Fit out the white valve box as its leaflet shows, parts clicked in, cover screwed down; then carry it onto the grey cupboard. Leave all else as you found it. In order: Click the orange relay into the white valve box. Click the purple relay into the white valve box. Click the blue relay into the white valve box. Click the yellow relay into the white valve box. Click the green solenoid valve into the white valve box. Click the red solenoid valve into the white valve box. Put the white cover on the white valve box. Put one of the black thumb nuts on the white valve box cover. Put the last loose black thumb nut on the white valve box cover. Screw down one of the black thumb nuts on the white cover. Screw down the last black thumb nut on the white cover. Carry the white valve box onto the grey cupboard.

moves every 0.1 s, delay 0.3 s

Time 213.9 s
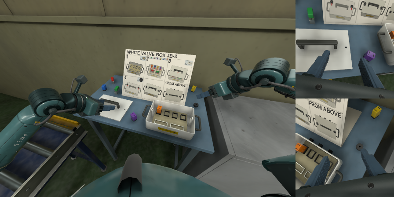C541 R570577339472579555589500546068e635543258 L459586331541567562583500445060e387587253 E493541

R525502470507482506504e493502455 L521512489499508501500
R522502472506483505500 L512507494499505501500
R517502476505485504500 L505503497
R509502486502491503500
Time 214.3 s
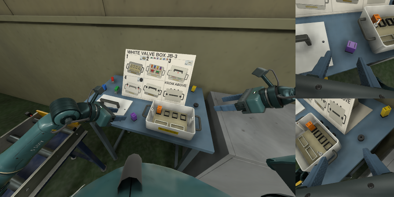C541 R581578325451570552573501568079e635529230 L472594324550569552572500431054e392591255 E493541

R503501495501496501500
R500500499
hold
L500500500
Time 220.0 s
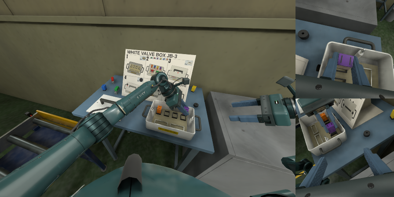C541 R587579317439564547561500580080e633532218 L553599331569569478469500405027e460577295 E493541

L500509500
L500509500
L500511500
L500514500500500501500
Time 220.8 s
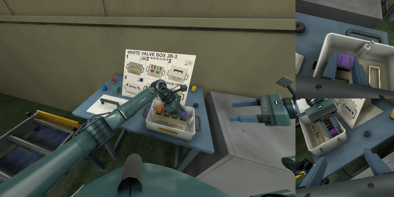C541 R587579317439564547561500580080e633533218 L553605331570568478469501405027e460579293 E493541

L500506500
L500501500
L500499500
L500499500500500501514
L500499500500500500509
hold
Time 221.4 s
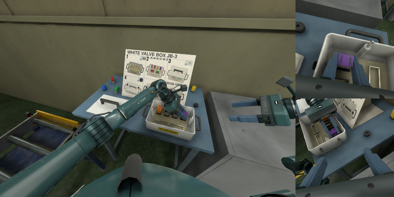C541 R587579317439564547560500580080e633532218 L553605331569569478469500405027e460579293 E493541

hold
hold
hold
L500498500
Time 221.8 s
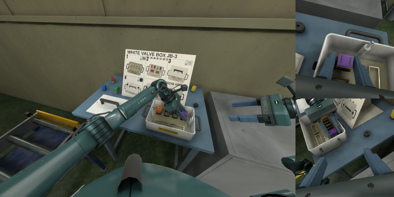C541 R587579317439564547561500580080e633533218 L553605331569569478469500405036e460579293 E493541

L500489500
L500477500
L499463501
L495456503500498500504
L480465510500491500500e481495506
L464481518500483500500e466508501
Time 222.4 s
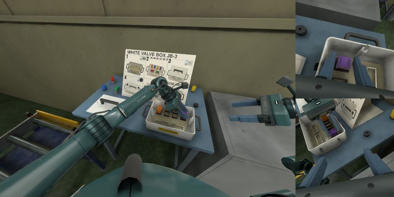C541 R587579317439564547561500580080e633532218 L553600331569569478469500405036e460577294 E493541

L453495523500478500500e456515497
L450502524500477500500e455515494
L449505524500477501500e457514491
L449505525500477501500e461512489
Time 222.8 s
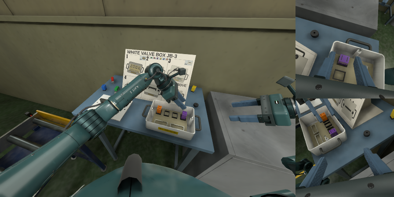C541 R587579317439564547560500580080e633532218 L542585336572569490485501401040e447576296 E493541

L448505525500477500500
L448505525499477500504
L448504525499477500500
L448504524500477501500
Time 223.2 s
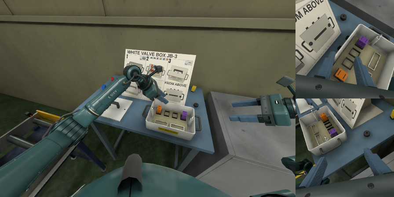C541 R587578317439564547560500580080e633532218 L524587345571570511515501401040e434580293 E493541

L447505524500477501500
L446505524500477501500
L446505524500476500500e480504487
L446504524500476500500e483503488
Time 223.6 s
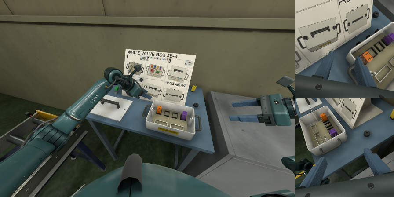C541 R587578317439564547560500580080e633532218 L501589356563570534547500412044e420583288 E493541

L446504523500477501500e485501490
L445504523500477501504
L445505522499477500500
L445504522499477500500
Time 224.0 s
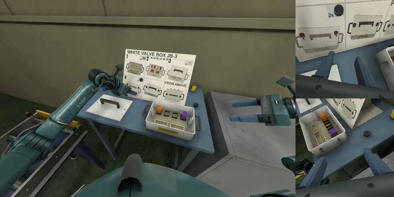C541 R587578317439564547560500580080e633532218 L479591366548570553574499433044e411584282 E493541

L445504522500476501500
L445504522500476501500
L445504521500477500500
L446504520500478500500
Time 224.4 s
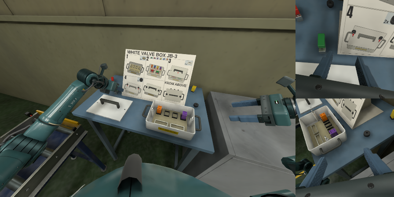C541 R587579317439564547561500580080e633532218 L452593376525571566594499466048e405582279 E493541

L454504517500480501500
L464502513500484501500
L480501507500491500500
L492500503
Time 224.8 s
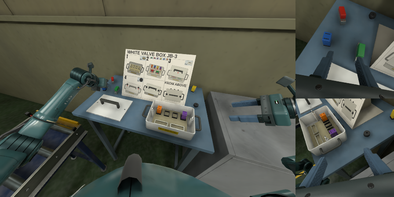C541 R587579317439564547561500580080e633532218 L429595385502572570600499498048e404580280 E493541

hold
hold
hold
L501507507500504501496
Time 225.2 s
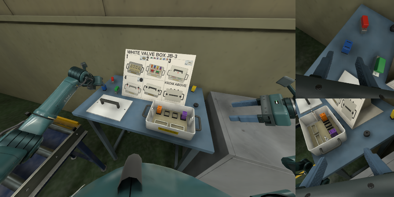C541 R587579317439564547561500580080e633532218 L422595388494572569600499509048e405579281 E493541

L501513515500509501492
L502518521500512500500
L502519523500511500500
L502519520500507500500
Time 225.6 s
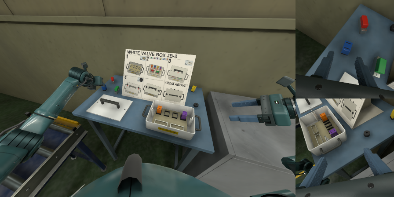C541 R587578317439564547561500580080e633532218 L422597390496572569600500506042e405579282 E493541

L502516516
L501512511
L500506506
L501503503
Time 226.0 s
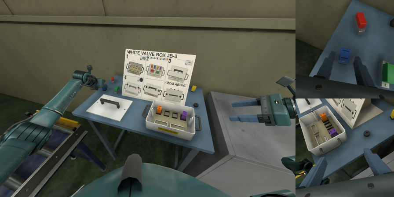C541 R587579317439564547561500580080e633532218 L423605398505572569600500493040e410577286 E493541

L500501501
L500500500
L500499499500500500471
L500500500
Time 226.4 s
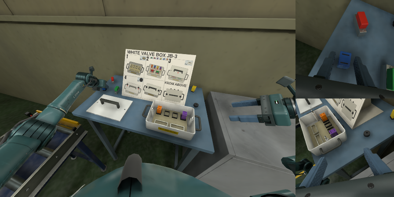C541 R587579317439564547561500580080e633532218 L423607401505572569600500493040e413576289 E493541

hold
L500500500
hold
hold
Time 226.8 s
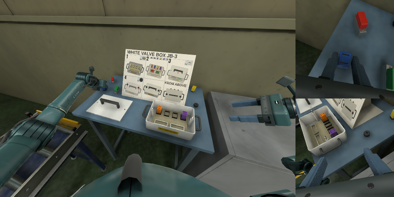C541 R587579317439564547561500580080e633532218 L423607401505572569600500493025e413576288 E493541

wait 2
L500489500
L500476500
L500461500
L503453499
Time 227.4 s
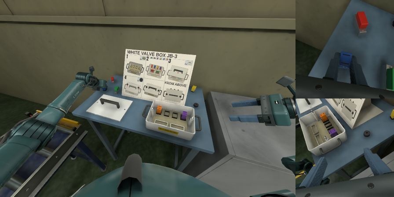C541 R587579317439564547561500580080e633532218 L423607401505572569600500493021e413576288 E493541

L513453493500501500500e498488504
L525461486500502500500e499496501
L537477479500502500500e500506498
L545491475500503500500
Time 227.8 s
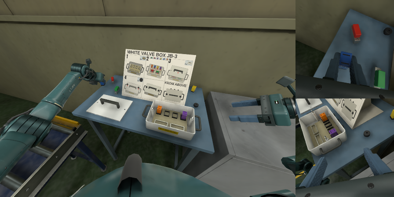C541 R587579317439564547561500580080e633532218 L423593401505572569600500493021e411571290 E493541

L549500473500503500500
L549501472500503500500
L549501472499503500500
L549501473499504500500
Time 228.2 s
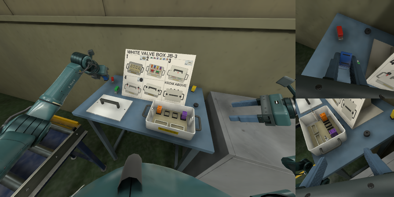C541 R587578317439564547560500580080e633532218 L437582393507572569599500490021e411572289 E493541

L549501473500504500500
L549501472500503499500
L549501472500503499500
L549500473500503500500
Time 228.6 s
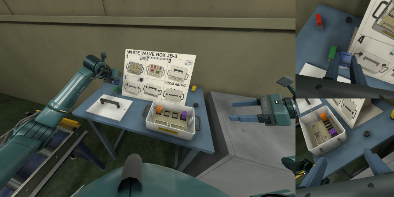C541 R587578317439564547560500580080e633532218 L458582381510572569599501485021e414577289 E493541

L549501473500503500500e517498507
L549500473500503500500e514490510
L548500472499504500500e514486512
L549500472499504500500e516485513
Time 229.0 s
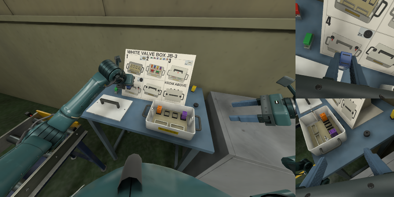C541 R587578317439564547561500580080e633532218 L478582369513571569598500481021e421580290 E493541

L548500472500503500500e519482513
L548499472500503500500e523481513
L548500473500503499500e525480512
L548501473500503499500e528480511
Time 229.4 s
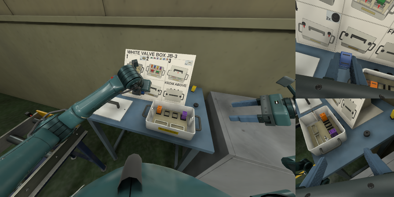C541 R587578317439564547561500580080e633532218 L499582357517572567597500476021e427575294 E493541

L544504475500503500500e528481509
L537510479500503500500
L522518487
L509523495
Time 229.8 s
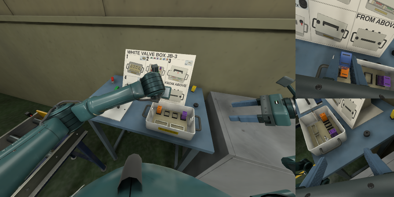C541 R587579317439564547561500580080e633532218 L520583346520572567596500472021e438567300 E493541

L501517499
hold
L500501500
hold
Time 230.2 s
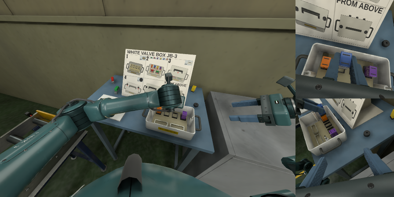C541 R587578317439564547560500580080e633532218 L530589340521572566595500470021e445567300 E493541

hold
hold
L500509499
L501518499500501500500e496502499
L500523500e495499500
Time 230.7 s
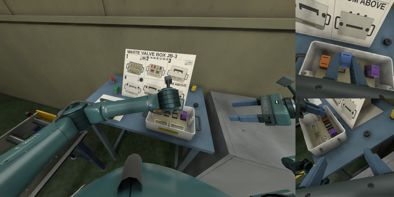C541 R587578317439564547561500580080e633532218 L530591340521572566595500470021e445568300 E493541

L500522500e496499500
L500517500
L500512500
L500510500
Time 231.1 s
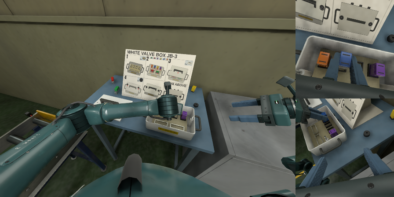C541 R587579317439564547561500580080e633532218 L530598340522572566595500469021e444569300 E493541

L500511499
L500514500
L500516500
L500514500498500500500
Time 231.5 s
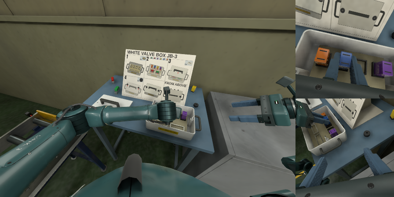C541 R587579317439564547561500580080e633533218 L530603340522571567595500469021e443570299 E493541

hold
hold
R501503514499500499503 L500506500
R503506528498500499494 L500500500
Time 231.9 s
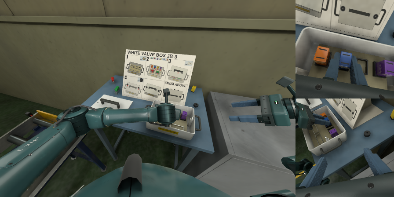C541 R587579317439564547561499580080e633533219 L530605340523570567595499469021e443571299 E493541

R504510542498500498500 L500498500
R504511549498501497487 L500498499499500500514
R504511553498501497500 L500498499500500500509
R504512555498501497496
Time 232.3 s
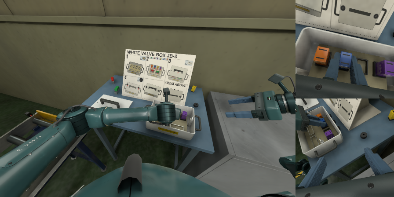C541 R588580324440566545560501580078e634533224 L530604339522572566595499469021e443571298 E493541

R505513556498501496500
R505512557498502496496 L500499501
R505512556498502496500 L500490500
R505512555498501496495 L500479500
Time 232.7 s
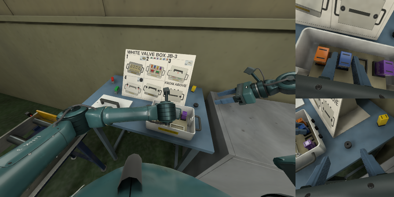C541 R589586347442569543561501579065e636539247 L530604339522572566595499469030e443571299 E493541

R505512555498501496500 L500466500
R505511554498501497500e471511555 L497458502500500500505
R504509546498501497500e471505547 L483465509500499500500
R503507535499501497500 L467479517500498500503
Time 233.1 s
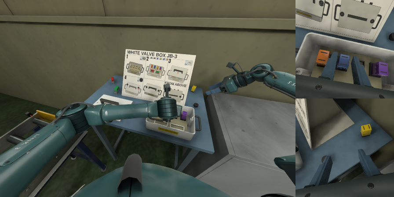C541 R591591370446574541562501579056e631548270 L530598339522572566595499469030e443569299 E493541

R502504520 L457493523500497500500
R501501509500501499503 L454501524500498500500
R502499502 L453506524500498500500
R501500500500500499495 L453507523500498500503
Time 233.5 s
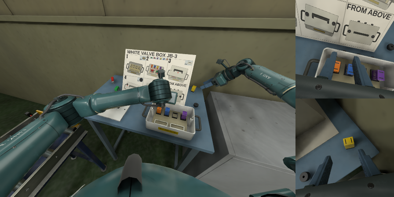C541 R592595388449577539562501578056e618552291 L519585345521572566596499471034e434562301 E493541

L453506524500497500500
R500500500 L454506524500497500503
L453506524500497501500
L453506524
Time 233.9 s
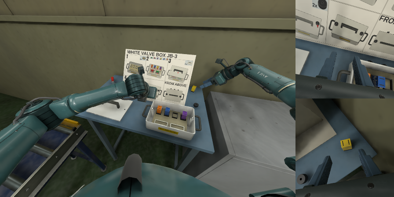C541 R592595388450577539562501578054e617552292 L501588354519572567596499474037e422563297 E493541

L453506524500498500500
L453506524500497500503
L453506524500497500500e479494488
L454505524500498500500e482494489
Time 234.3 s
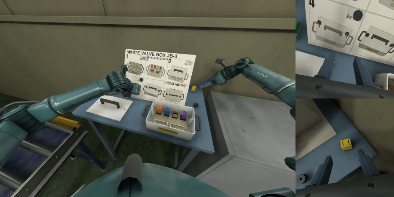C541 R592595388450577540562501578054e617552292 L481590365516572568597500477039e409563292 E493541

L454505524500498500500
L455506522500497500503
L462505519
L471504515
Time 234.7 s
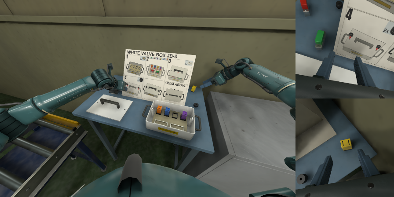C541 R592595388450577540562500578054e617552292 L462593375514572568598500480042e400562287 E493541

L484502508500499500500
L493501503
hold
L500500500
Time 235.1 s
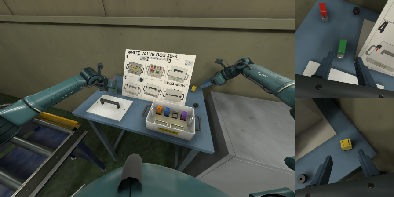C541 R592595388450577540563501578054e617552292 L447595382512572568599500483045e397561284 E493541

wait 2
R495507505500500500496
R490514511501500500492
R486519515
R486520516
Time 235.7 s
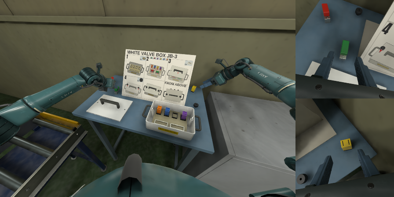C541 R592595388450577540563501578054e617552292 L446595382512572568599500484045e397561284 E493541

R486520514
R488518511
R492512507
R496506504
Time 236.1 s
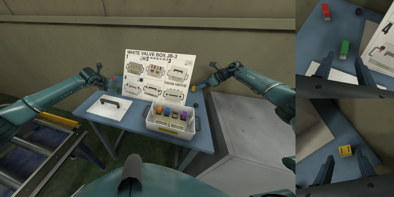C541 R586603395450577540562500578046e610556298 L446595382512572568599500484045e397561284 E493541

R499502501
hold
hold
R500500500500500500471
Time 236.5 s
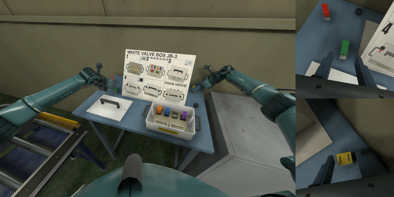C541 R583608397450577540563500578046e607557300 L446595382512572568599500484045e397561284 E493541

hold
hold
hold
hold
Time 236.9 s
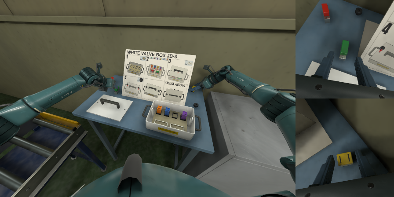C541 R583608397450577540563500578041e607557300 L446595382512572568599500484045e397561284 E493541

hold
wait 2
R500488500
R500475500
R501460499
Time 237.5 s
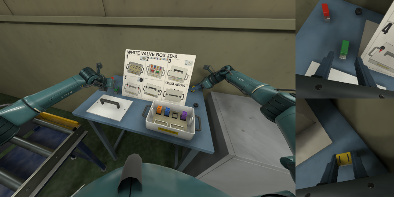C541 R583608397450577540563500578027e607557300 L446595382512572568599500484045e397561284 E493541

R500452495
R496453483500498501500
R491462468500496501500
R487478455500495501500
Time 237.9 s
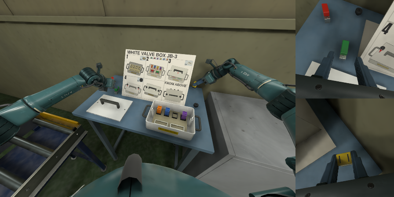C541 R583593396450577540563500578027e610551299 L446595382512572568599500484045e397561284 E493541

R483489448500493501500
R479496445499492501500
R475498446499492500500
R470500450500492500500
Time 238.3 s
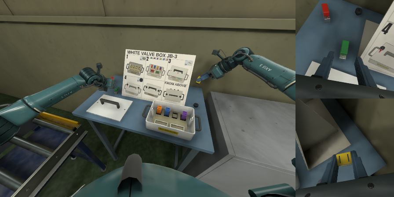C541 R579582382448576538558500581027e619548290 L446595382512572568599500484045e397561284 E493541

R465501453500492501500
R460502457499492501500
R456503460499492501500
R454504464499491501500
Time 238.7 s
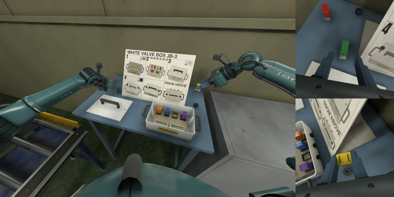C541 R569581361444576532549499587027e628547276 L446595382512572568599500484045e397561284 E493541

R453505466499490501500e498499506
R456508470500491500500
R463512475500492500500
R477520484
